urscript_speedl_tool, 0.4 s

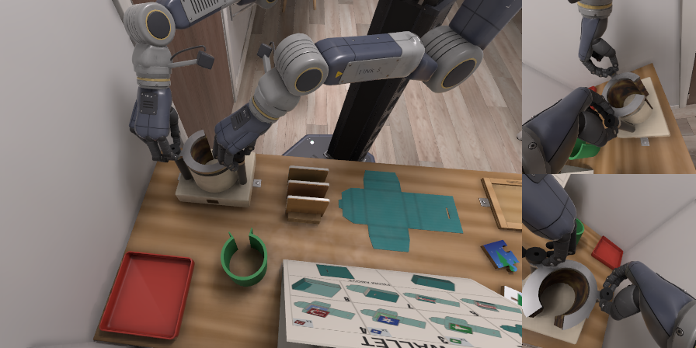R -203 470 341, 0 100 1, -16 1 -99, 21, tips 16 30 124, 23 66 125, 6 66 125, -10 41 57, -22 41 52. L -58 469 327, 1 100 0, 97 -1 26, 21, tips 15 -29 124, 21 -65 125, 4 -65 125, -13 -60 121, -28 -62 109. Base. Camera 640, -2 86 50, 100 2 0

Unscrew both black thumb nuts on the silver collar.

speedl(in_tool([-0.001, 0.000, -0.002, -0.02, -0.01, -0.55]), a=5) # right
rq_move(239) # right
set_thumb([0.000, 0.020, -0.006]) # right
set_index([0.001, -0.010, -0.001]) # right
set_middle([0.000, -0.010, -0.004]) # right
set_ring([0.000, 0.003, -0.003]) # right
set_little([0.000, 0.000, 0.000]) # right
speedl(in_tool([-0.001, -0.001, -0.001, 0.02, 0.00, -0.56]), a=5) # left
rq_move(235) # left
set_thumb([-0.001, 0.021, 0.007]) # left
set_index([0.001, -0.011, 0.002]) # left
set_middle([0.000, -0.005, 0.003]) # left
set_ring([0.000, 0.000, 0.000]) # left
set_little([0.000, 0.000, 0.000]) # left
set_base([0.000, 0.000, 0.000])
